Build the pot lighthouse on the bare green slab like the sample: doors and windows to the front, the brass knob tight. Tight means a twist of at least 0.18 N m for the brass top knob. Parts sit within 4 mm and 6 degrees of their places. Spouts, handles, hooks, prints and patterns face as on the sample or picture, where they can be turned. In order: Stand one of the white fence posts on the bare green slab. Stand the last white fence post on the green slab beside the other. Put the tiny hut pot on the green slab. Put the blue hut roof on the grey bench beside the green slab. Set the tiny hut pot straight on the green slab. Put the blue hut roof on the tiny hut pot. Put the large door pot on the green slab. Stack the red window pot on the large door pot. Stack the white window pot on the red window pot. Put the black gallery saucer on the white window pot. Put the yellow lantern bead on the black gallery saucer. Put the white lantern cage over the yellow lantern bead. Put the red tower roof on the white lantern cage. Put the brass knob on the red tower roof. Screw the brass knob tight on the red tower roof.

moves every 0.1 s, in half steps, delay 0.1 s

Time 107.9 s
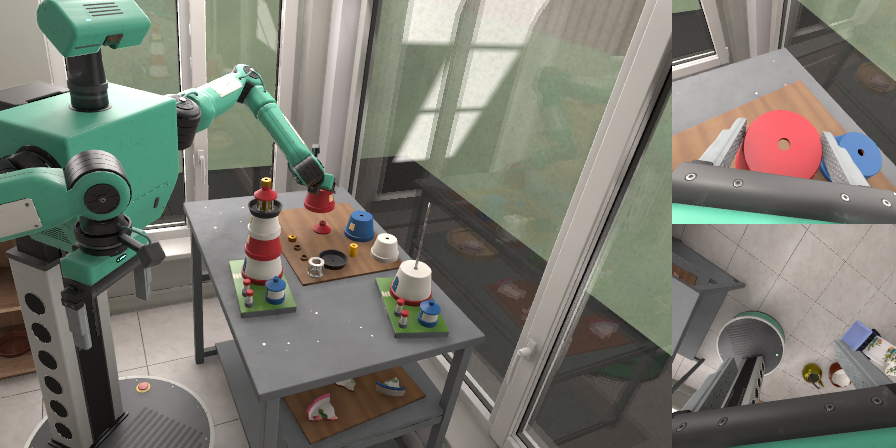C530 R431629394500600500464500407110e348590355 L510689646528561574594499465083e435613663

L534464459500538500500
L533464458499540498500
L533464458499540498500
L532464456500540500500
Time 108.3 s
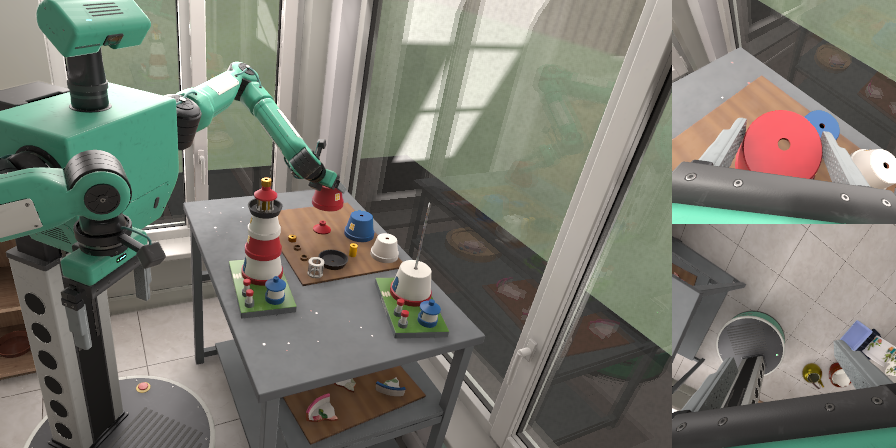C530 R431629394500600500464500407110e348590355 L518682637548561563580499440083e432612664

L532464456500540500500
L532466456500538500500e484504505
L532464456499538498500
L531464454499540498500
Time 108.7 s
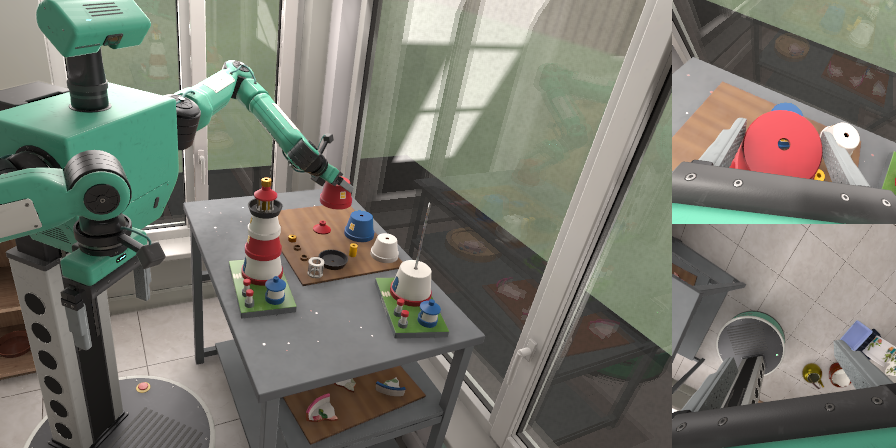C530 R431629394500600500464500407110e348590355 L525675627564561546559499419083e428612665

L529466456500540500500
L531464454500540500500
L531464454500540500500
L529464456499538498500
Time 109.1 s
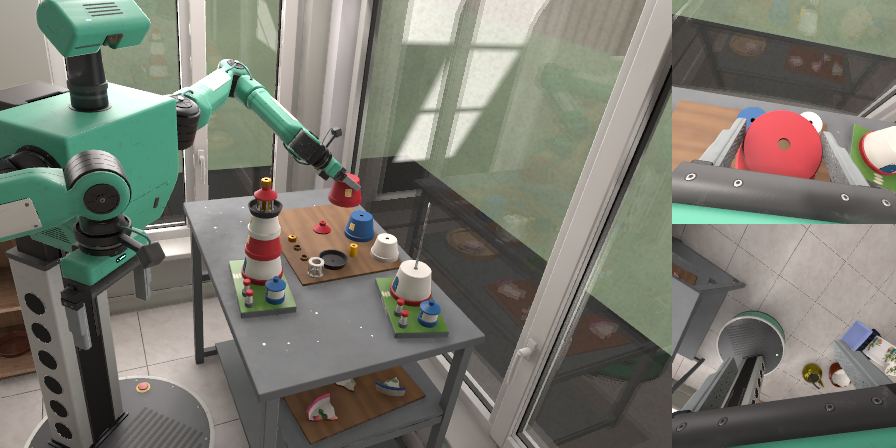C530 R431629394500600500464500407110e348590355 L532668617575561526533500406083e425611665

L528464454499538498500
L528464454500540500500
L527464452500540500500
L527464452499540498500
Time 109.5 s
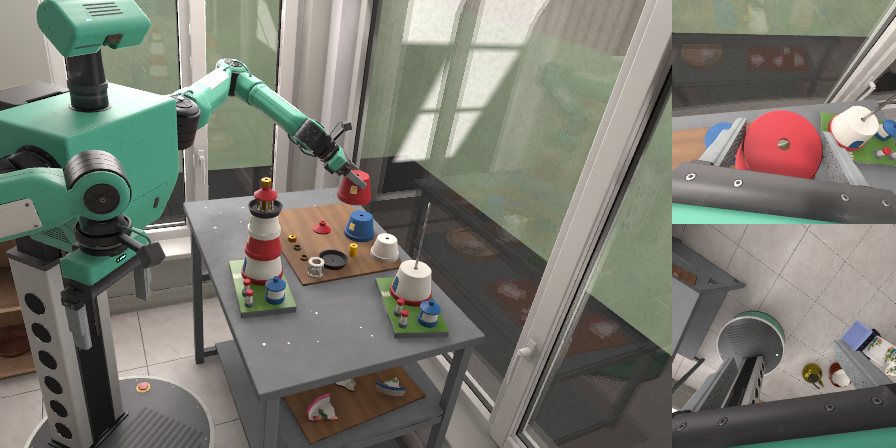C530 R431629394500600500464500407110e348590355 L539661608579561503505500400083e425610665

L525464454499540498500
L526464455500538500500
L525464454502538499500
L523464455502540499500
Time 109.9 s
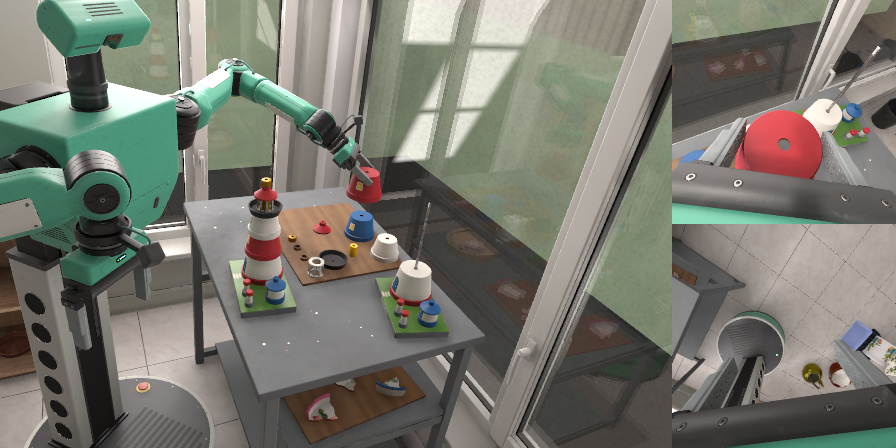C530 R431629394500600500464500407110e348590355 L545654598577561481476500403083e429610665

L523464455500540500500
L523464455500540500500
L521466454500540500500
L521466454500540500500
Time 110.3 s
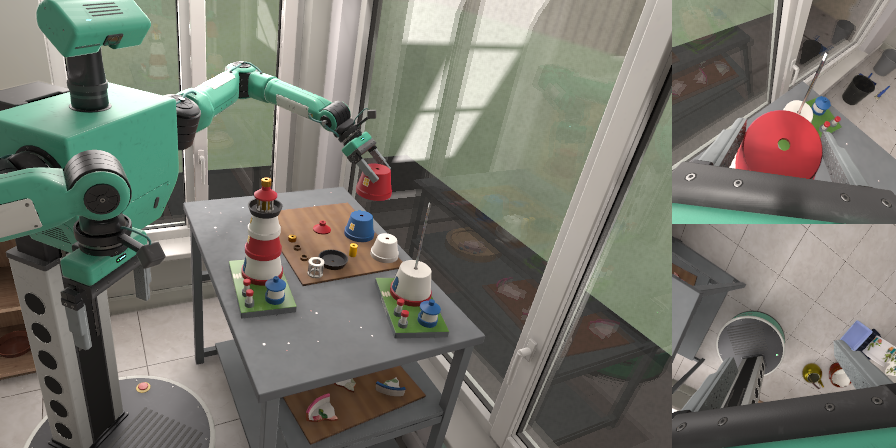C530 R431629394500600500464500407110e348590355 L550647588567562459449500414083e436611663

L521464454499540498500
L521464454499538498500
L519464456499538498500
L519464456500540500500
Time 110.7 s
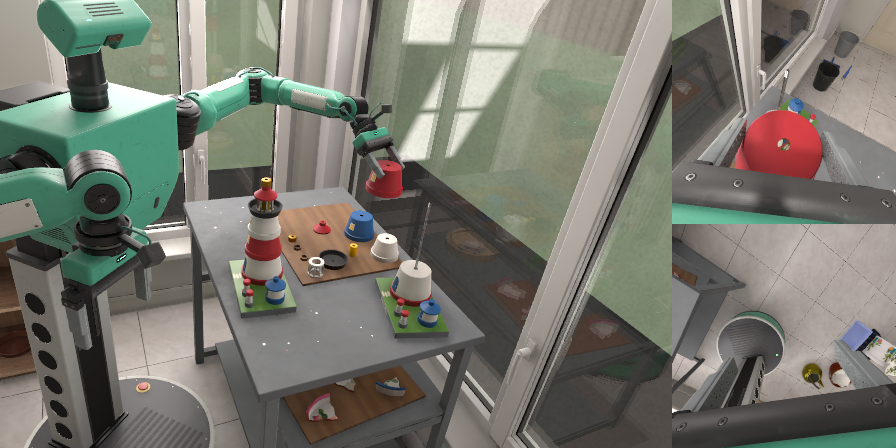C530 R431629394500600500464500407110e348591355 L555640578553561442426499432083e446615659

L519464458502538499500
L518468461502534499500
L513474470499528498500e551504474
L507480480499520498500e537500479
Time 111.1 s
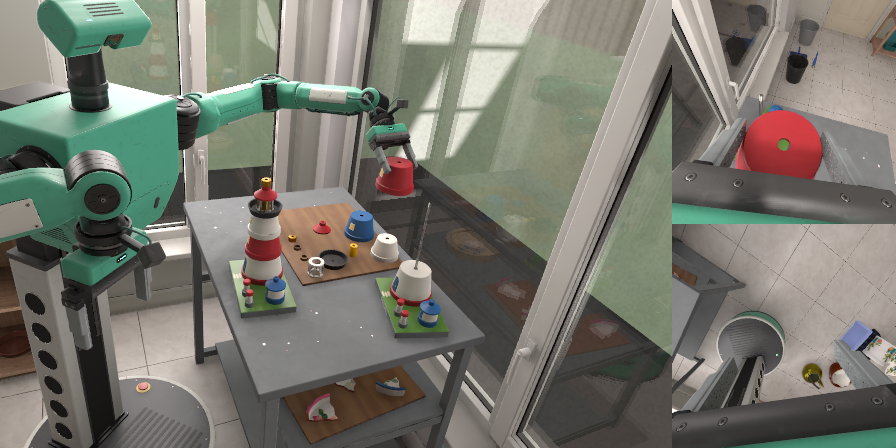C530 R432629394500600500464500407110e348590355 L559634570537561430412500453083e458617653

L502488489500510500500e522498489
hold
hold
hold
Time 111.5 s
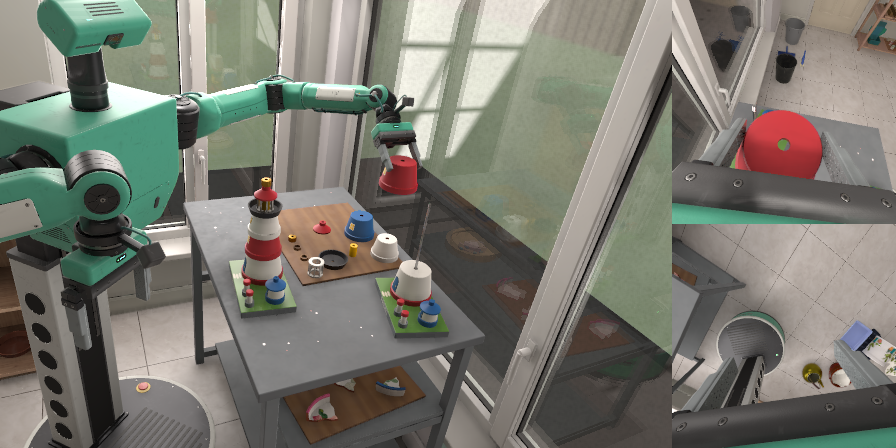C530 R431629394500600500464500407110e348590355 L560632569534561428410500457083e461617652

L518498487
L542498469
L564500449
L577504439
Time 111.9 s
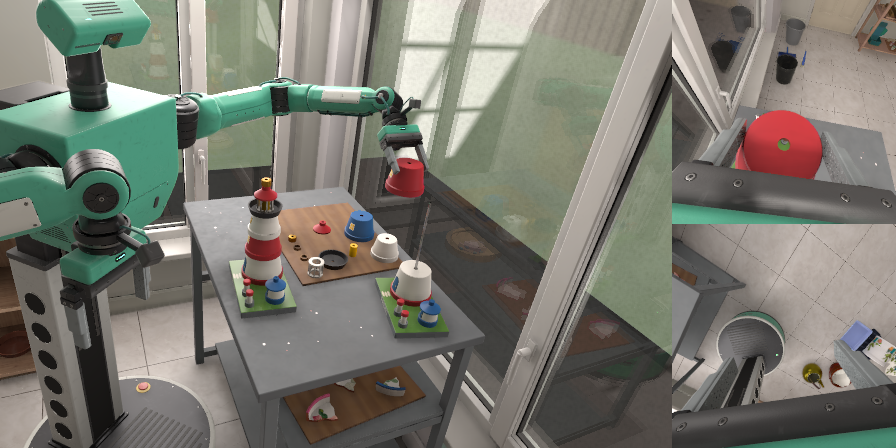C530 R431629394500600500463500407110e348590355 L568633563533561428410499457083e469618646

L572514446500500497500
L554526459
L529546478
L511564492
